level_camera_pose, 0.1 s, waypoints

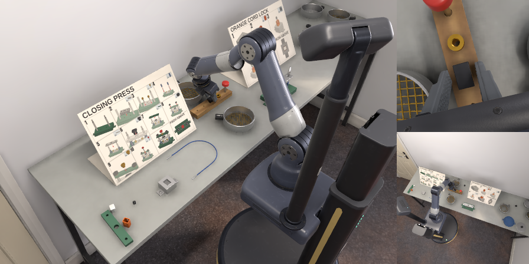R 61 1009 1237, 29 91 30, 72 0 -70, 36. Base. Camera 1060, 0 71 71, 100 0 0
R515752559529591530572500430036 B500500500

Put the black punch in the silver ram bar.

R515752559529591531572500431028
